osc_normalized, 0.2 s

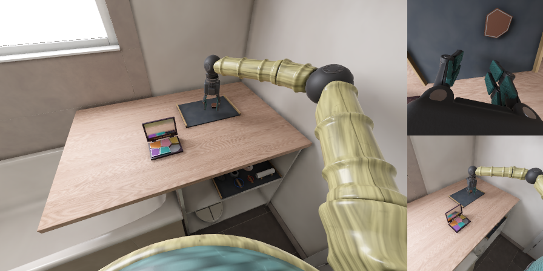R 920 -170 68, -2 0 -100, -23 -97 0, 59. Camera 132 -13 601, 71 -10 -69, -14 -99 0

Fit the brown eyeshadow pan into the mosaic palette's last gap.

[0.272, -0.140, -0.006, 0.006, -0.009, 0.135, -0.05]
